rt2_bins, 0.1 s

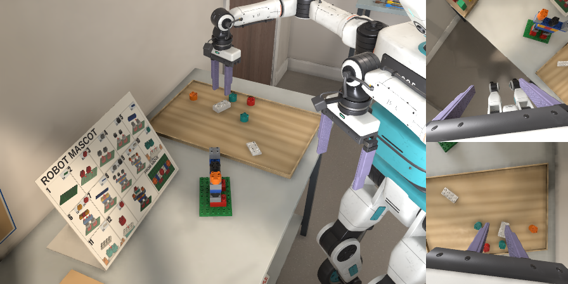R 371 -576 128, 0 0 -100, 40 -92 0, 44. L 368 60 277, 0 0 -100, 0 -100 0, 128. Base. Camera 977 673 1001, -32 -71 -63, -91 42 0

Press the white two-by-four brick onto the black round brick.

0 123 118 118 128 128 122 167 128 128 128 128 128 128 0 128 128 128
